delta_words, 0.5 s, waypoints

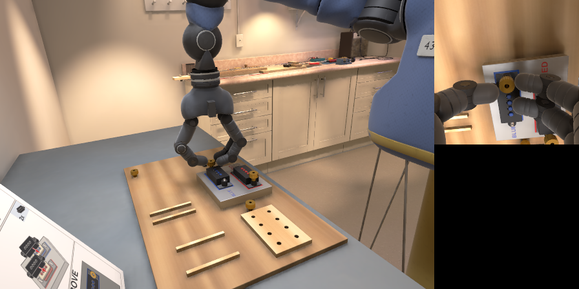R -29 262 566, 0 100 0, 97 0 24, 16, tips 0 -20 159, 15 18 161, -15 18 160. Camera 319, -2 36 93, 100 6 0

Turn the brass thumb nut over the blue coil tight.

R right 5 up 1 away 4 ccw 54 close 1t500500500i500500500m500500500
